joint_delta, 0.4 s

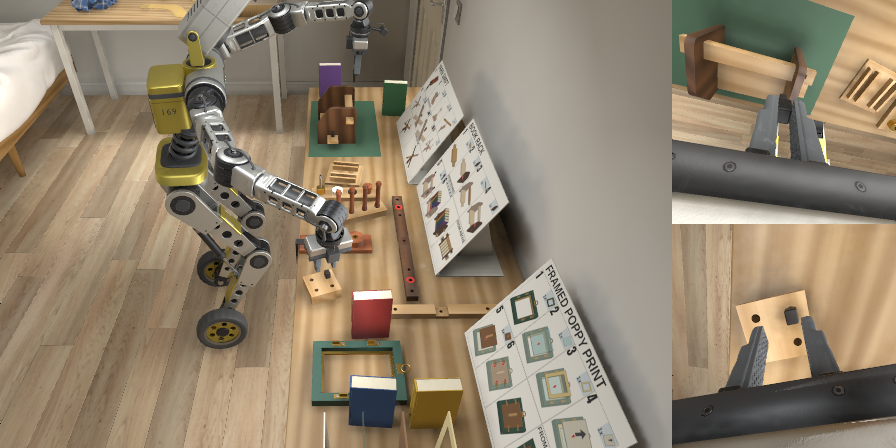R joints 97 82 -110 46 109 -92 -137, 318 -653 89, -4 23 -97, 99 17 0, 34. L joints 111 4 -102 36 112 -103 -157, 569 96 283, -6 0 -100, -15 -99 1, 13. Torso joints 357. Base. Camera 154 -1630 1068, 15 75 -65, 98 -19 0

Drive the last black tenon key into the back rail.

R445472495471543538486500 L500500500501500500500487
